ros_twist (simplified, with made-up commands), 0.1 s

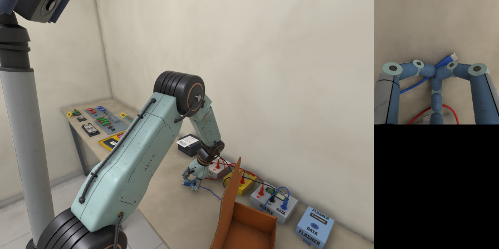R 420 182 3, -21 28 -94, 44 88 17, 2, tips 0 -11 131, 5 3 128, -9 5 131. Base. Camera -32 -291 629, 61 67 -43, 74 -67 1

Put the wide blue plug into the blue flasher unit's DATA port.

twist: {linear: {x: 0.000, y: 0.000, z: 0.013}, angular: {x: 0.00, y: 0.00, z: 0.00}}
gripper: {position: 0.000}
thumb: {thumb_x: 0.000, thumb_y: -0.009, thumb_z: 0.006}
index: {index_x: 0.017, index_y: 0.008, index_z: 0.017}
middle: {middle_x: -0.016, middle_y: 0.010, middle_z: 0.012}
cmd_vel: {linear: {x: 0.000, y: 0.000}, angular: {z: 0.00}}
